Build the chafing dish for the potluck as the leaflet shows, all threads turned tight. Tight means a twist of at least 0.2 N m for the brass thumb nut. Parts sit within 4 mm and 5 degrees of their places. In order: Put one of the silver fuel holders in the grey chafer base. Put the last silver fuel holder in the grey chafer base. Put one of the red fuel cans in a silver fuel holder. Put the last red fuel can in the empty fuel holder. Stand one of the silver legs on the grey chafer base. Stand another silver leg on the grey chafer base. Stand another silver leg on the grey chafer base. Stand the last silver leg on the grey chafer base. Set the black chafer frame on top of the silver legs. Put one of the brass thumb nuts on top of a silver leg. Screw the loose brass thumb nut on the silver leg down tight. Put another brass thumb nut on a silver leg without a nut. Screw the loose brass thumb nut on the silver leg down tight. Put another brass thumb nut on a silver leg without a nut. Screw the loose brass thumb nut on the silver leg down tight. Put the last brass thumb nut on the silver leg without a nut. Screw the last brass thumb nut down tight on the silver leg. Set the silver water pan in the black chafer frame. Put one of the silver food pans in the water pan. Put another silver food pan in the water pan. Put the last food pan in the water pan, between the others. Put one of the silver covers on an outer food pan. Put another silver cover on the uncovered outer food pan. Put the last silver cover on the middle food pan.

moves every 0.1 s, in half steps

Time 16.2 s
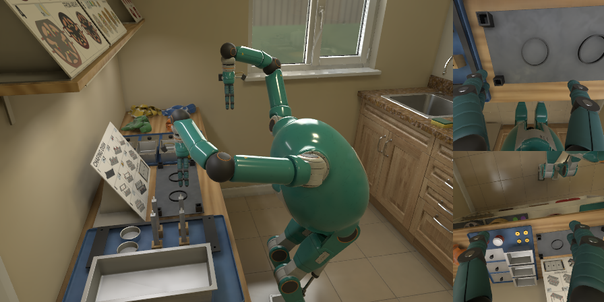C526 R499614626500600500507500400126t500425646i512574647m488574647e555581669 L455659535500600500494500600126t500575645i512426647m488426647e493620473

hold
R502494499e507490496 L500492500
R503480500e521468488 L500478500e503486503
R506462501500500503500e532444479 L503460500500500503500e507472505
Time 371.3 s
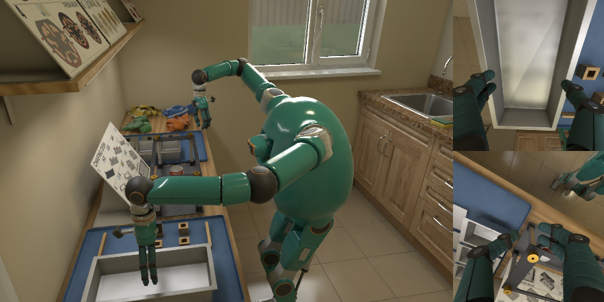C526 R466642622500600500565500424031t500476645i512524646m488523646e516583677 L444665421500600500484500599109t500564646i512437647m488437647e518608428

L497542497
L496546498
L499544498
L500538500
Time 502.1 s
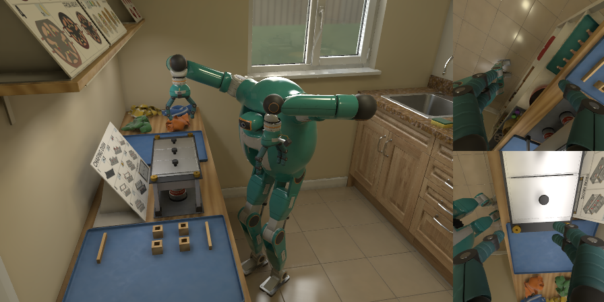C526 R446621598498600500401498483079t500451645i512547647m488548647e436579670 L537641516499600500422499437100t500559645i512442647m488442647e612585514

hold
hold
hold
hold
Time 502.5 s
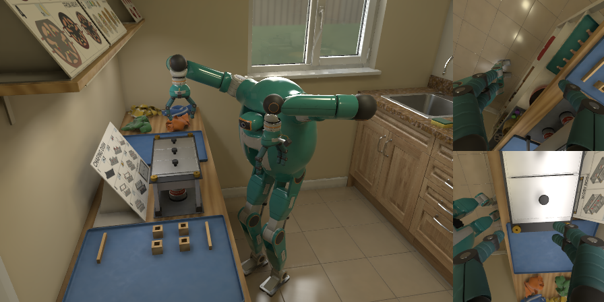C526 R446621598498600500401498483079t500451645i512547647m488548647e436579670 L537641515499600500422499437100t500559645i512442647m488442647e612585514

hold
hold
hold
hold
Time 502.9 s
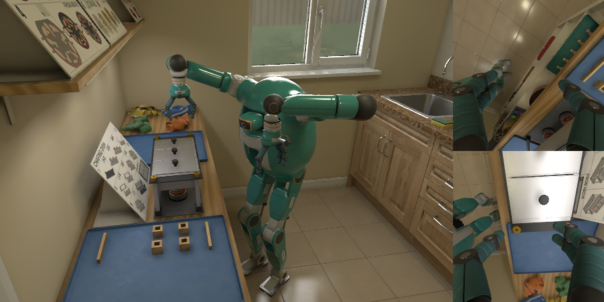C526 R446621598498600500401498483079t500451645i512547647m488548647e436579670 L537641515499600500422499437100t500559645i512442647m488442647e612585514

done
